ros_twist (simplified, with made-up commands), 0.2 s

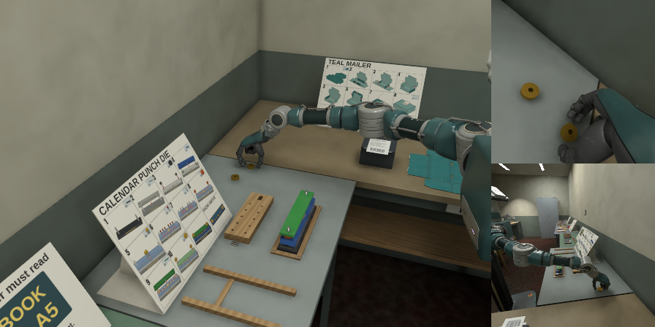R 682 -540 821, 0 1 -100, 98 -20 0, 42, tips 15 18 124, 24 75 125, 6 75 125, -10 40 66, -21 39 60. Base. Camera 459 885 1632, 15 -86 -49, -99 -17 0

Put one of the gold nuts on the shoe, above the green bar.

twist: {linear: {x: 0.004, y: -0.001, z: -0.016}, angular: {x: 0.00, y: 0.00, z: 0.00}}
gripper: {position: 0.034}
thumb: {thumb_x: 0.000, thumb_y: 0.012, thumb_z: 0.000}
index: {index_x: 0.000, index_y: -0.015, index_z: 0.000}
middle: {middle_x: 0.000, middle_y: -0.008, middle_z: 0.000}
ring: {ring_x: 0.000, ring_y: 0.000, ring_z: 0.000}
little: {little_x: 0.000, little_y: 0.000, little_z: 0.000}
cmd_vel: {linear: {x: 0.000, y: 0.000}, angular: {z: 0.00}}
